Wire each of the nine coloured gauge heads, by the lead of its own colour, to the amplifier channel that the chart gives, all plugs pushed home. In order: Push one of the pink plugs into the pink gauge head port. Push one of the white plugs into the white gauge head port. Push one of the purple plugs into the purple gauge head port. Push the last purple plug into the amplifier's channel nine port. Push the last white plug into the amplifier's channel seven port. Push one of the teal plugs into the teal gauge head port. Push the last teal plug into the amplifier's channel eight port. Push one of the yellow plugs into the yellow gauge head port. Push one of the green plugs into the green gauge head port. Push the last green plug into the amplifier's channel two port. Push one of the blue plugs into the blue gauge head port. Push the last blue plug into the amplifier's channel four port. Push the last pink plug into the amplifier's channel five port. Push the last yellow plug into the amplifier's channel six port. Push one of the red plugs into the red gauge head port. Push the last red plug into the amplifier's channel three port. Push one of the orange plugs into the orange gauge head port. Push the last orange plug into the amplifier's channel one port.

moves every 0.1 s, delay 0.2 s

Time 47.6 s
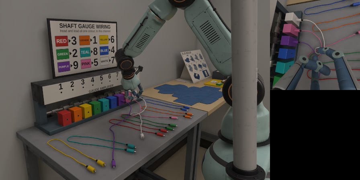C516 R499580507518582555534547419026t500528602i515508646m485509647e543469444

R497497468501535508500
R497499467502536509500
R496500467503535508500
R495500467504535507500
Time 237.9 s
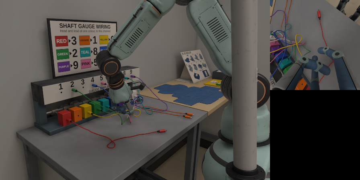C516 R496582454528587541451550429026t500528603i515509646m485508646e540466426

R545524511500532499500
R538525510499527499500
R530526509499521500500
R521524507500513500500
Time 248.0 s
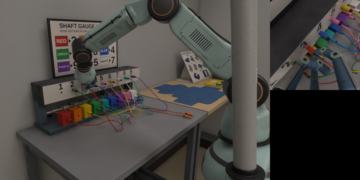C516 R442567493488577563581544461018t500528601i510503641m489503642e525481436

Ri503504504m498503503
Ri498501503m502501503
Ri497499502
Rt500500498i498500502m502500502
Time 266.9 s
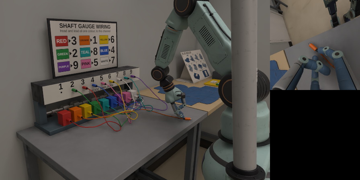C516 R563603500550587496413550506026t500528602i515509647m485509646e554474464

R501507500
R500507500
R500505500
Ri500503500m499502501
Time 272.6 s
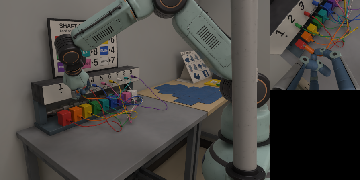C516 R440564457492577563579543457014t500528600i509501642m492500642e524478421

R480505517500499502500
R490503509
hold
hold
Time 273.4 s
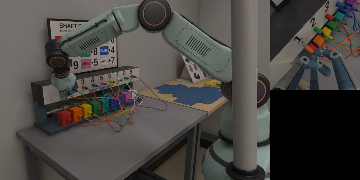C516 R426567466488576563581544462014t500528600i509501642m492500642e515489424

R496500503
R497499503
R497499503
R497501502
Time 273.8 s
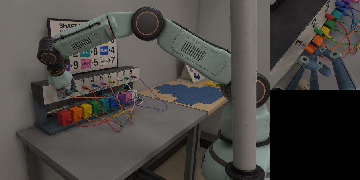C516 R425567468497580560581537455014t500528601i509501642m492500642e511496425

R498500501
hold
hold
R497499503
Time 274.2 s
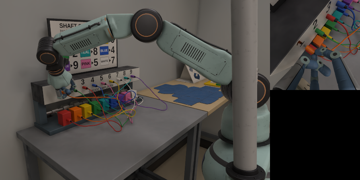C516 R424568468497580560581537455014t500528600i509503643m492502642e510497426

R495499504
R495500504
hold
hold
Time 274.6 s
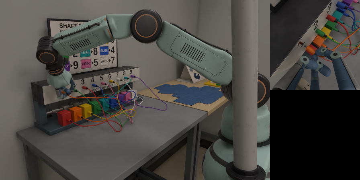C516 R423567469497580560581537455015t500528600i509505643m492504643e510498426

hold
hold
R502500499
R506500495
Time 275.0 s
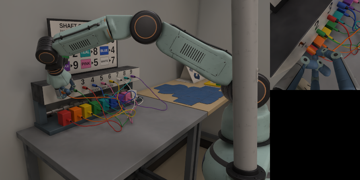C516 R423567469497580560581537455016t500528601i509507644m492505643e509498426

R506501495499499498500
R504502497497499497500
R500502500
R497501502499501499500
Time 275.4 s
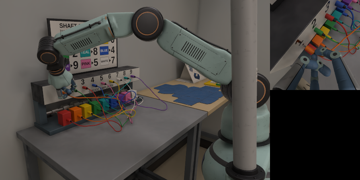C516 R425568467498581559582535455014t500528600i509503643m493502642e511496425

R496500503
R496499503
R498499502
hold
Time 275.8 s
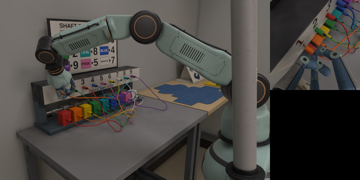C516 R424568468499582558582533454014t500528601i509503643m493502642e509498426

hold
hold
R497500502
R495500503
R496500503
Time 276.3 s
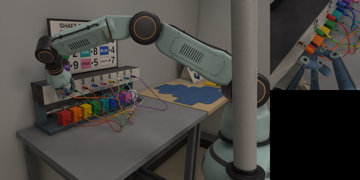C516 R424568469499582558582533454014t500528600i509503643m493502642e509499426

hold
hold
hold
R498499501
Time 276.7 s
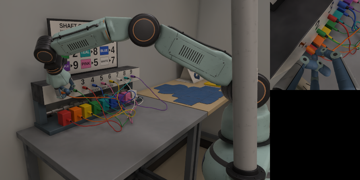C516 R423568469500582558582533454015t500528600i509504643m493503642e508500426

R497497501
R495498502
R493499504
R493500506
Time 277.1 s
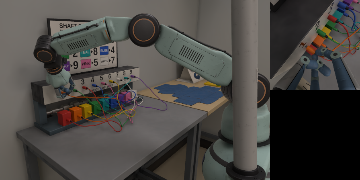C516 R423567469500582558582533454015t500528601i509505643m493504642e508501426

R493500507
hold
R497501503
R501502500
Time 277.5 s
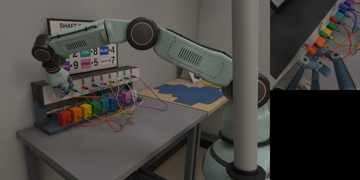C516 R421566470500582558582533454017t500528600i509507644m492506643e507504427

R504503498
R504502498
hold
hold
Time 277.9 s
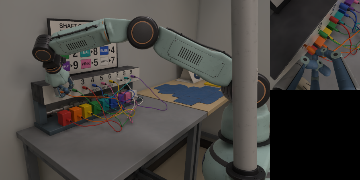C516 R422567470499582558582533454015t500528601i509504643m493503642e507502427

hold
Ri507504499m493504499
hold
Ri507505499m493504499
Rt500500501i507505501m492506503
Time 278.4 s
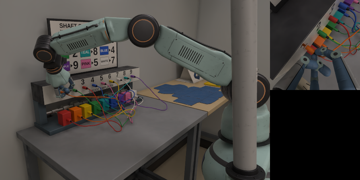C516 R422567470499582558582533454017t500528600i511504642m491503641e508501426

Ri502503503m497504504
Rt500500502i498500503m501501503
Rt500500501i496499502m502500502
Rt500500498i498500502m501500502
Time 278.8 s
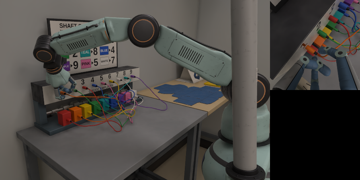C516 R422567470499582558582533454029t500528601i518509644m483508644e508501426

hold
hold
R507496494i500500501m501500501
R515492487
R525488478t500500501
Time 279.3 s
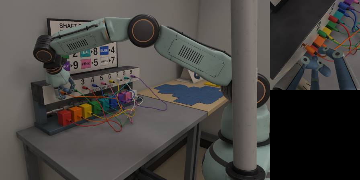C516 R422567470499582558582533454027t500528600i515509646m484508646e508501426

R533487472t500500502
R541486465
R545487461t500500502
R543487463t500500501
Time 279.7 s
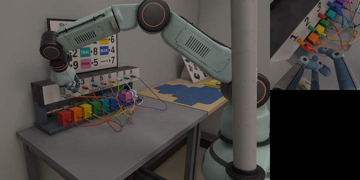C516 R432563461499581558582534454026t500528601i515509647m485508647e516487423

R536488470
R526488478
R516489486
R508493493
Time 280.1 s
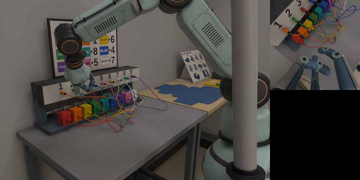C516 R448558447498581558582534455026t500528602i515509647m485508647e531472418

hold
hold
hold
hold
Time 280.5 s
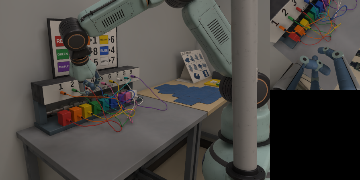C516 R455554442499582558582534454026t500528603i515509647m485508647e535469417

hold
hold
hold
hold
hold
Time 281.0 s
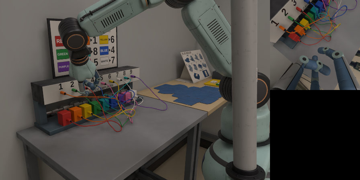C516 R455554442499582558582533454026t500528603i515509647m485508647e534469417

hold
hold
hold
hold
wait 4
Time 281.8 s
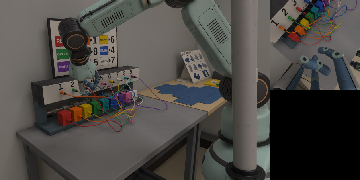C516 R455554442499582558582533454026t500528603i515509647m485508647e534469417

done
